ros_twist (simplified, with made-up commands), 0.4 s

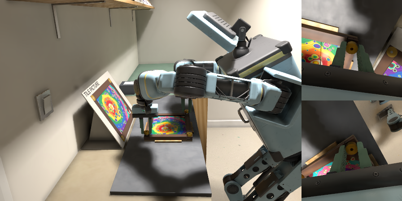R 359 -117 64, 0 0 -100, -94 35 0, 24. L 549 133 64, 0 0 -100, 100 3 0, 24. Base. Camera 410 1130 558, 11 -94 -33, -99 -9 -5

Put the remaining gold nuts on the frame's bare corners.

right_twist: {linear: {x: 0.001, y: -0.001, z: -0.016}, angular: {x: 0.00, y: 0.01, z: -0.02}}
right_gripper: {position: 0.000}
left_twist: {linear: {x: 0.000, y: 0.001, z: -0.018}, angular: {x: 0.00, y: 0.00, z: -0.01}}
left_gripper: {position: 0.000}
cmd_vel: {linear: {x: 0.000, y: 0.000}, angular: {z: 0.000}}
